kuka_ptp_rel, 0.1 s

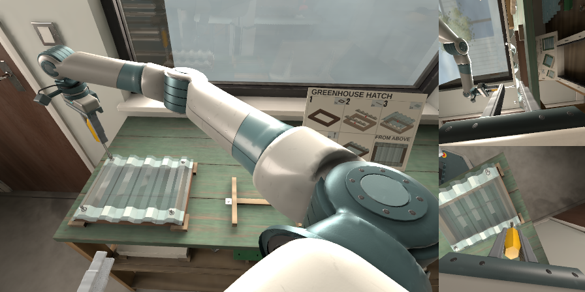R joints 84 15 -73 55 76 -98 118, 778 -140 170, 0 0 -100, 99 17 0, 28. L joints -13 32 -34 127 -138 7 -114, 440 30 68, 67 -74 1, 0 -1 -100, 40. Torso joints 712. Base. Head -45 44. Camera 113 -57 641, 51 -51 -70, -71 -71 0

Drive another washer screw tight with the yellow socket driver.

R: PTP_REL {A1 0.08, A2 -0.01, A3 0.16, A4 0.05, A5 -0.07, A6 -0.20, A7 4.27}
R: GRIP(0.0)
